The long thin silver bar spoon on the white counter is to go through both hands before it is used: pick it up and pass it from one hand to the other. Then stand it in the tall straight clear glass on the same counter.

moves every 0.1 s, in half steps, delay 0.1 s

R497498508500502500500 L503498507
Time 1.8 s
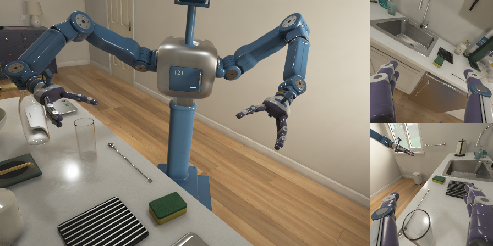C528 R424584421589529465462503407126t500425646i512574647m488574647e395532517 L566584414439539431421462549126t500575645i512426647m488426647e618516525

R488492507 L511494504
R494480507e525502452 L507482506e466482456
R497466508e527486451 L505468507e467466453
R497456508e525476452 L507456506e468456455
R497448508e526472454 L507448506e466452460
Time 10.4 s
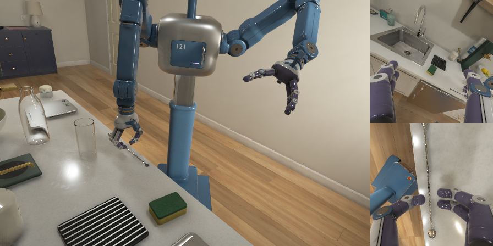C528 R455632448500600500428500430020t500481629i512518630m488518630e457499489 L566554414439539431421462548126t500575645i512426647m488426647e618486525

hold
hold
R502500504
R500504504
R500508504
R498508505500502500500
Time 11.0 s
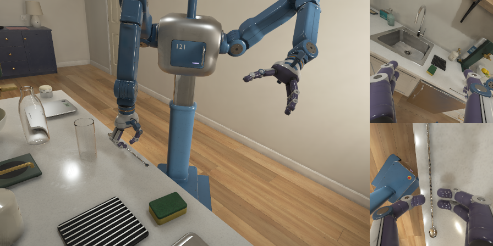C528 R455632450500600500429500430020t500481629i512518630m488518630e457499489 L566554414439539431421462548126t500575645i512426647m488426647e618486526

R498508505
R500508504
R502510504
R502508504
R502506504
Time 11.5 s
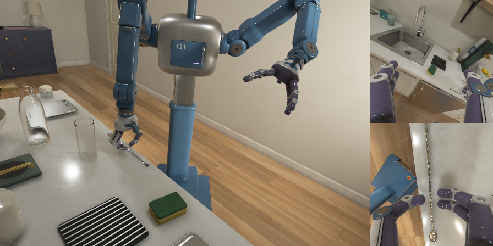C528 R454635450499600500428500431020t500481629i512518630m488518630e456501487 L566554414439539431421462548126t500575645i512426647m488426647e618486526

R502506504
R502506504
R502504504
R502504504
R502506504
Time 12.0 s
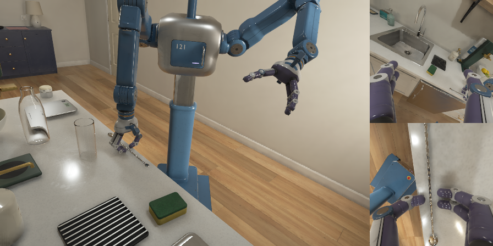C528 R454637450499600500428500431020t500481629i512518630m488518630e456503486 L566554414439539431421462548126t500575645i512426647m488426647e618486526

R502506504
R500498504 L505498507
hold
R502498504 L504498505
hold
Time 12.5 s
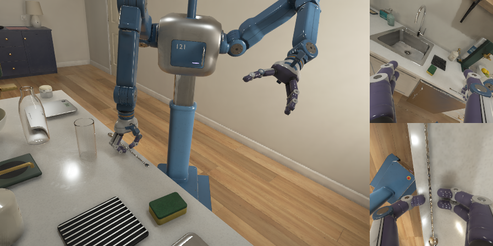C528 R454638450499600500428500431020t500481629i512518630m488518630e456503486 L566554414439539431421462548126t500575645i512426647m488426647e618486525

hold
R502498504
Rt500505500i500495500m500495500
hold
Rt500505500i500495500m500495500
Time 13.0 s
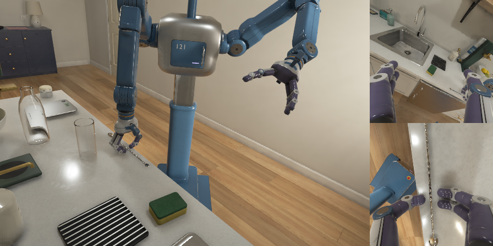C528 R454638450499600500428500431019t500482629i512518631m488517631e456503486 L566554414439539431421462548126t500575645i512426647m488426647e618486525

Rt500503500i500495500m500495500
Rt500503500i500495500m500495500
Rt500503500i500495500m500495500
Rt500504500i500495500m500495500
Rt500504500i500495500m500495500
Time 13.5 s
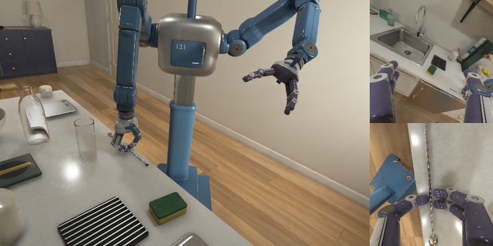C528 R454638450499600500428500431005t500488630i512510631m488510631e456503486 L566554414439539431421462548126t500575645i512426647m488426647e618486525

Rt500504500i500496500m500496500
Rt500500499i500500499m500499499
Rt500501498i500498498m500498498
Rt500502497
Rt500503498m500498499
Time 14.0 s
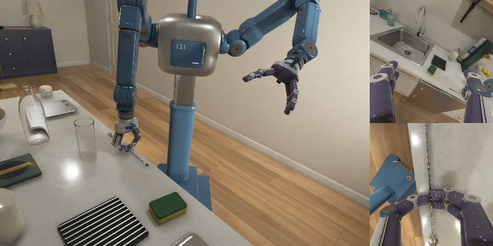C528 R454637450499600500428500431000t500490629i512507630m488506630e456503486 L566554414439539431421462548126t500575645i512426647m488426647e618486525

hold
Ri500498499m500498499
Rt500503499i500497499m500497499
Rt500504498
R502498504 L504498505500500500500t500492500i500508500m500508500
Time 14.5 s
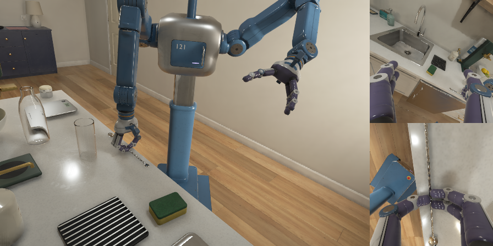C528 R454638450499600500428500431000t500490629i512506630m488506630e456503486 L566554414439539431421462548126t500575645i512426647m488426647e618486525

R502492504i500496498m500496498 L497498503500502500500t500488500i500512500m500512500
R503484501499500498500 L488500498500504500500t500489500i500511500m500511500
R506468498498500496500t500505497 L476500495501508502500t500491499i500511499m500511499
R509452492495502493500 L464500492499510503500t500493500i500511500m500511500
R518440481491504489500 L453504487497512503500t500494500i500511500m500511500
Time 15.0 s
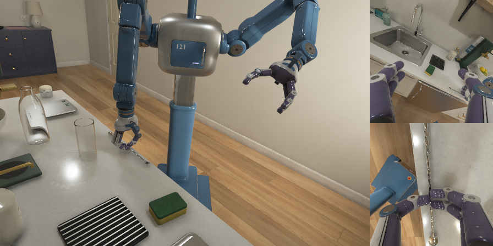C528 R455634449500600500428500431000t500490629i512506630m488506630e456500488 L562555412436539434423462552106t500562646i512439647m488439647e613484521

R529432470487506484500 L446504486498514505500t500494500i500512500m500512500
R539426459482508479500 L444504487498514505500t500493500i500512497m500512497
R546428456478510475500 L445504489496514506500t500493500i500512493m500512493
R552430458478510470500 L445504489494514507500t500492500i500513487m500513487
R553434462478510468500 L444504491494512507500t500491498i500512487m500512487
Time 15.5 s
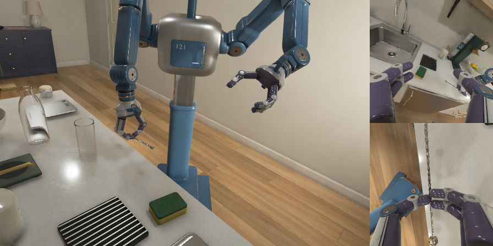C528 R463616439515598485423502436000t500490629i512506630m488506630e456488496 L546556408426535443433460562077t500552646i512458644m488458644e595482508

R553438466478508468500 L442504492495512509500t500491494i500510490m500510490
R553444471479506467500 L441504495495512509500t500491491i500510496m500510496
R552448473478506468500 L443504498492512508500t500490488
R550448474476508469500 L441504499493514509500t500489489i500505500m500505500
R544452477476508469500 L440502502493514509500t500490493
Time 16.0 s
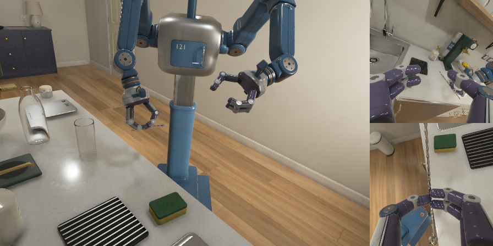C528 R477599428539585464420512441000t500490629i512506630m488506630e457482502 L529558405417527451444459572046t500538637i512475631m488475631e580485498

R540456476474508470500 L441502504493514509500t500493497
R533460475473508472500 L440504506494514511500t500494499
R524466475472510475500 L440504508494512511500t500506503i500501500m500501500
R518468475471512478500 L441502510494512511500t500497500i500500499m500500499
R510470478471514482500 L442502512494512511500
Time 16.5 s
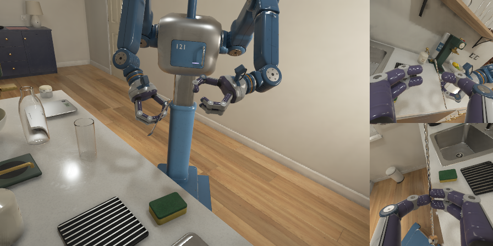C528 R487586418554561442419518444000t500490629i512506630m488506630e459482502 L512559405409517461458459581033t500527630i512477631m488477631e567491491

R504474483474514485500 L449502513493512509500
R501480487477512488500 L458500514493510509500
R499488492484508494500 L471500513497506508500i500500501m500500501
R499492498489506496500 L482500510498504505500
L492498508
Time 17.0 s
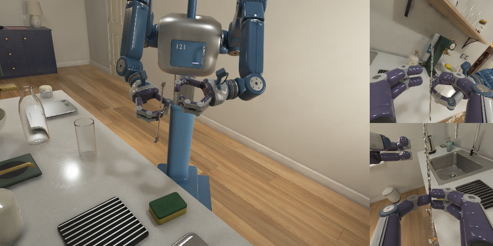C528 R488580412552540424415516450000t500490629i512506630m488506630e462484500 L499560407405507470469460586031t500525630i512477630m488477630e557497488

R502498504
hold
hold
hold
hold
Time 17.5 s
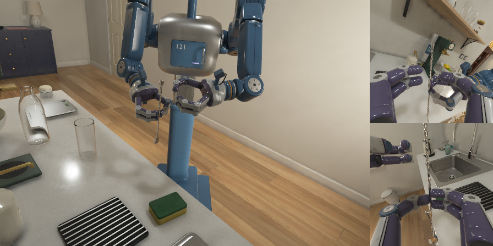C528 R487580412551538423414516451000t500490629i512506630m488506630e462485500 L498560408405506470471460587030t500524630i512477631m488477631e557497487

R505498507 L501496506
L499496507
L499496507
hold
hold
L494498502
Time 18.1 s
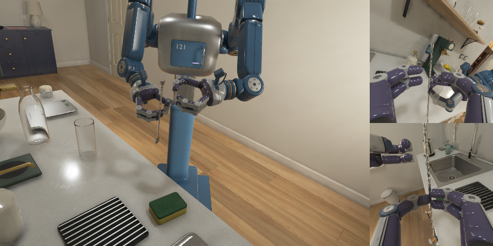C528 R488580412551538423414516451000t500490629i512506630m488506630e463485500 L498559408405506470470460587030t500524630i512477631m488477631e556497488

L487500501i500501500m500501500
L477502497t500498499i500502499m500502499
L469502494t500496500i500504500m500504500
L465502493t500498499i500502499m500502499
L465502495t500496500i500504500m500504500
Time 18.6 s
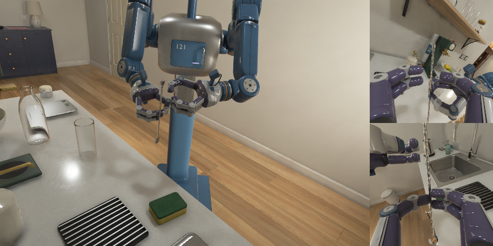C528 R488580412551538423414516451000t500490629i512506630m488506630e463485500 L494560406405506471471460587027t500523629i512479630m488479630e553499487

L475500498t500497500i500504500m500504500
L485500500t500497500
Ri500497499 Lt500500499i500501500m500501500
Lt500498499i500502499m500502499
L499498507t500501500i500501500m500501500
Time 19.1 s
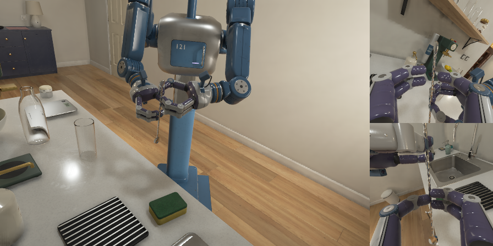C528 R488580412551538423414516451000t500490629i512506630m488506630e463485500 L488561404405506470470460587019t500519629i512483630m488483630e549502486

Lt500498499i500502499m500502499
Lt500496501i500504501m500504501
Li500504501m500504501
Lt500496501i500504501m500504501
L499496507t500496500i500505500m500505500
Lt500496500i500506500m500506500
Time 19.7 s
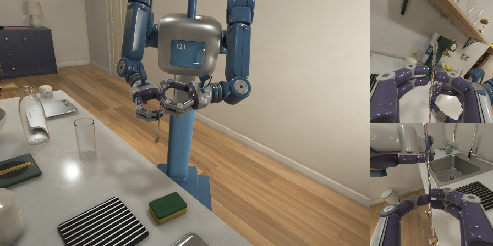C528 R488580412551538423414516451000t500490629i512506630m488506630e463485500 L488561404405506470470460587009t500514630i512488631m488488631e549502486

Lt500496500i500505500m500505500
Lt500496500i500505500m500505500
Lt500500499i500501499m500501499
Lt500499498i500502498m500502498
Lt500497497i500503497m500503497
Lt500496497
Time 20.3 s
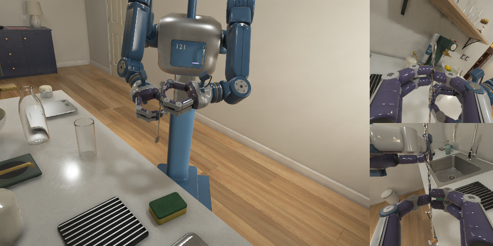C528 R488580412551538423414516451000t500490629i512506630m488506630e463485500 L488561404405506470470460587001t500511629i512493631m488493631e549501486

Lt500497498i500502499m500502499
Lt500498500
hold
Lt500497499i500503499m500503499
Rt500505497i500497499
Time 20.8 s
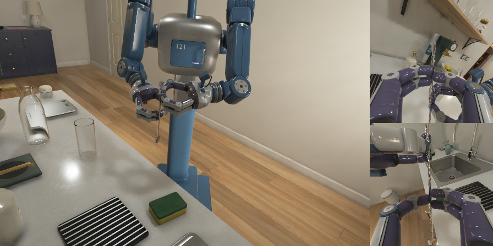C528 R488580412551538423414516451000t500490629i512506630m488506630e463485500 L488561404405506470470460587000t500510628i512494630m488494630e549501486

Rt500498505i500504506m500502503 Li500504498m500504498
Rt500479515i500526517m500525517 Lt500496498
Rt500451519i500550519m500550520 Li500504498
Rt500443512i500555511m500556513
Rt500455501i500545500m500545501 Lt500498499i500503499m500503499
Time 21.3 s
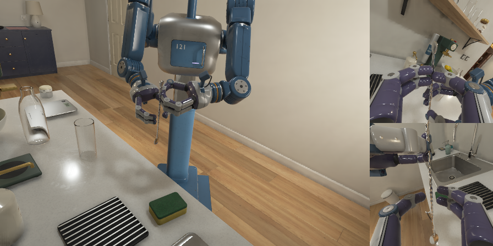C528 R488580412551538423414516451038t500472644i512528647m488526646e463485500 L488561404405506470470460587000t500510629i512494630m488494630e549501486

Rt500476496m500526496
Rt500489497i500512497m500513497
Rt500496499 Lt500496498i500503498m500503498
Lt500495498i500504498m500504498
Rt500505501i500495500m500495500
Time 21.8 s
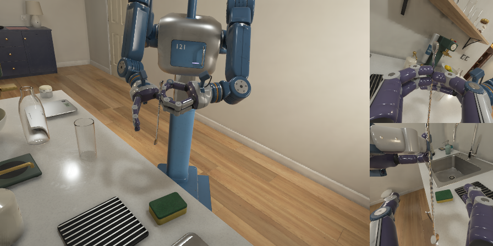C528 R488580412551538423414516451126t500425646i512573647m488573647e463485500 L488561404405506470470460587000t500510629i512495630m488494630e549501486

R497494514t500512500i500489500m500489500
R489492524t500512500i500489500
R479496542500502496500t500510499i500490499m500490499
R472504556500506489500t500507499i500497499m500497499
R465518570500510485500i500496500m500497500
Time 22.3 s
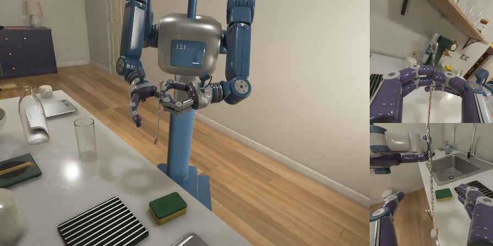C528 R485579417551537423414517451106t500438646i512561647m488562647e459483501 L488561404405506470470460587000t500509629i512495631m488494631e549501486

R459532576498516481500t500499500i500499500
R454544576496520480500t500498501i500495500m500495500
R449552574495526483500t500501500i500498500m500497500
R440552567494528487500i500498500m500499500
R433548561491530493500t500507500i500495500m500497500
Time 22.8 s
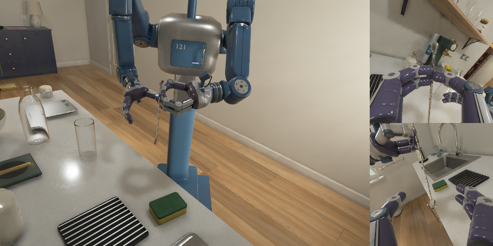C528 R473588436542528414411530466099t500440646i512556647m488556647e442491495 L488561404405506470470460587000t500509629i512495631m488494631e549501486

R423546555489530500500t500501500i500499500m500499500
R418544548488530507500t500503500i500497500m500496500
R413544542488528512500t500498500i500503500m500501500
R411546536486526517500
R409544531485522522500
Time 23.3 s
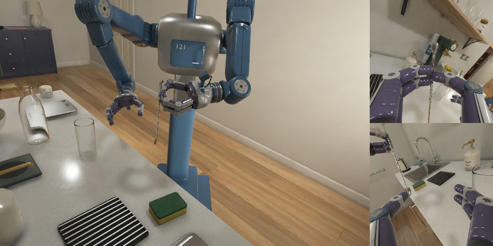C528 R451601449516519403404526489092t500445646i512554647m488554647e419515489 L488561404405506470470460587000t500509629i512495631m488494631e549501486

R411542525486518523500i500501500
R420536521488514523500
R433530520490510522500
R450522515494508516500
R469512509496504511500
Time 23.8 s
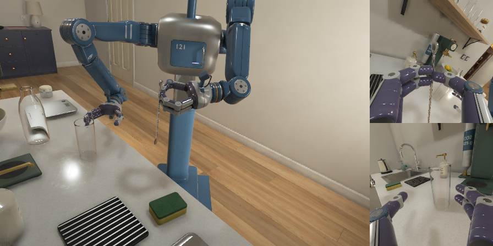C528 R428612454497507400400504503096t500443646i512556647m488556647e401535496 L488561404405506470470460587000t500509629i512495631m488494631e549501486

R485504506
hold
hold
hold
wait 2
R495498504
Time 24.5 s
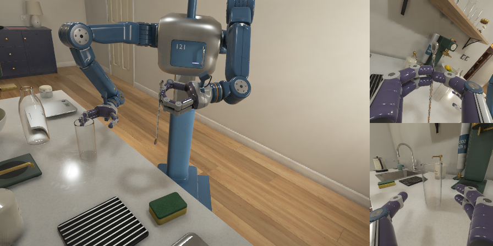C528 R424613455495505400400500505096t500443646i512556647m488556647e399538498 L488561404405506470470460587000t500509629i512495631m488494631e549501486

hold
hold
hold
hold
R497498499
R499498492
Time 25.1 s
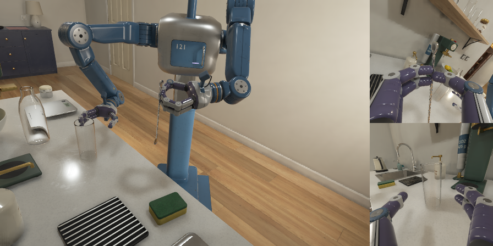C528 R424613455495505400400500505096t500443646i512556647m488556647e398537499 L488561404405506470470460587000t500509629i512495631m488494631e549501486

R497498484
R497500473
R498500464
R495500459
R495500459
